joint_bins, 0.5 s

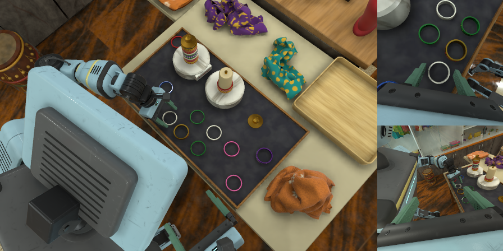R joints 77 33 0 139 -64 89 4, 304 -127 356, -3 92 -40, 100 2 -3, 110. L joints 67 64 -50 130 -109 68 -5, 423 214 39, 23 -41 -88, -88 -47 -1, 68. Torso joints 384. Base. Camera 353 -151 1004, 11 29 -95, 80 -59 -9

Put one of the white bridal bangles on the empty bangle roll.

128 128 128 128 128 128 128 255 123 127 126 124 123 123 125 117 128 128 128 128
